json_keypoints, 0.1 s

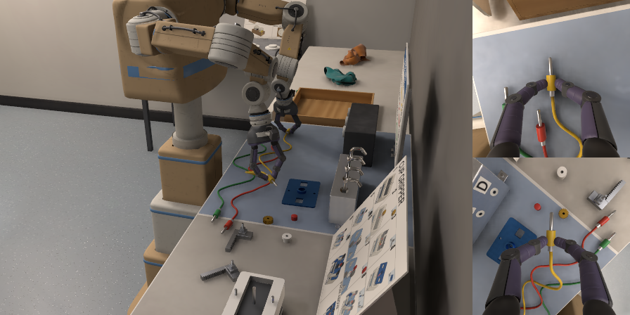R 364 -281 973, 21 -21 -95, -79 -61 -4, 9, tips 0 -14 145, 0 11 145. L 308 252 876, 4 36 -93, 99 -12 0, 9, tips 0 13 145, 0 -13 146. Base. Camera 647 -1442 1647, -28 84 -46, 95 30 -2
{"right": {"points": [337.9, -255.2, 1087.0, 375.0, -272.0, 973.2, 352.3, -289.3, 971.9], "thumb": [0.0, -13.7, 145.1], "index": [0.0, 11.5, 144.7]}, "left": {"points": [302.3, 209.3, 988.0, 322.1, 250.2, 876.0, 292.9, 253.8, 876.0], "thumb": [0.0, 13.3, 145.3], "index": [0.0, -12.6, 146.1]}, "base": [0.0, 0.0, 0.000]}

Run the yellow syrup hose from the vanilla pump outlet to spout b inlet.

{"right": {"points": [337.8, -255.4, 1087.1, 371.5, -274.7, 973.1, 355.6, -286.8, 972.3], "thumb": [0.0, 1.0, 138.6], "index": [0.0, -9.3, 133.9]}, "left": {"points": [302.2, 209.5, 987.5, 317.4, 251.0, 875.5, 297.6, 253.4, 875.5], "thumb": [0.0, -16.4, 127.8], "index": [0.0, 28.6, 116.8]}, "base": [0.2, 0.0, 0.000]}
